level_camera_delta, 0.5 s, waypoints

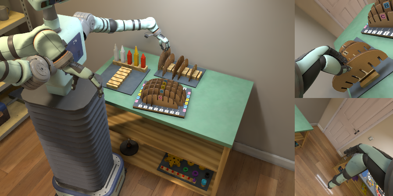R -202 589 697, 0 100 0, 96 0 -28, 81, tips 13 -10 103, 18 89 104, 3 90 105. L 115 1031 1656, 9 100 -4, -89 10 44, 1, tips 13 -34 104, 18 -47 104, 3 -47 105. Base. Camera 1190, 0 67 74, 100 0 0

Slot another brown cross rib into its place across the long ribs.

R500500500 L499428480499499500499t501485494i499509496m501506497 B500500500
